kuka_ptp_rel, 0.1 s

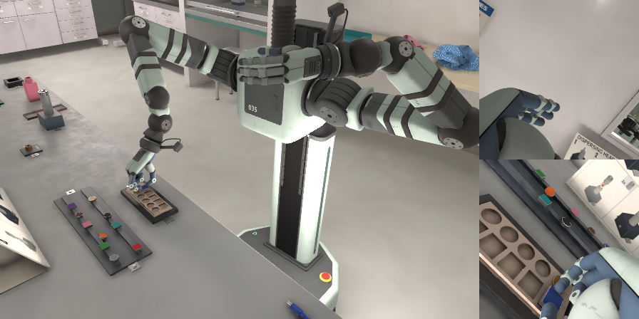R joints 125 34 35 130 40 34 -2, 453 -175 22, 1 10 -100, 100 -8 0, 8, tips 15 24 91, 15 52 92, 6 37 57, -8 35 51. L joints 152 87 83 131 45 -3 32, 420 214 479, 37 -93 -4, -93 -37 -2, 81, tips 13 10 103, 18 -89 104, 3 -89 105, -11 -90 102. Torso joints 618. Base. Camera 926 651 670, -63 -58 -52, -68 73 0

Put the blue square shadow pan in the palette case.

R: PTP_REL {A1 -0.05, A2 0.02, A3 -0.03, A4 -0.03, A5 -0.05, A6 0.03, A7 -0.07}
R: GRIP(5.6)
R: SET_index({index_x -0.6, index_y 1.6, index_z 1.2})
